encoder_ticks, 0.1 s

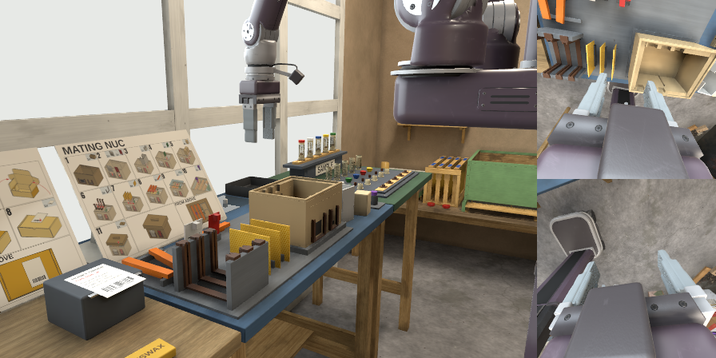R joints 70 22 28 103 0 27 -70, 184 -526 281, 0 0 -100, 0 -100 0, 94. L joints -11 36 13 101 1 29 13, 461 107 275, 2 -1 -100, 4 -100 1, 60. Torso joints 891. Base. Camera -121 855 379, 58 -78 -21, -80 -60 -1
2844,2296,2370,3217,2048,2358,1252,94,1921,2458,2192,3198,2055,2374,2196,60,891,0,0,2048

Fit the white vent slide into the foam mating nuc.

2843,2295,2370,3217,2047,2358,1253,94,1987,2504,2174,3132,2049,2401,2141,60,891,0,0,2048
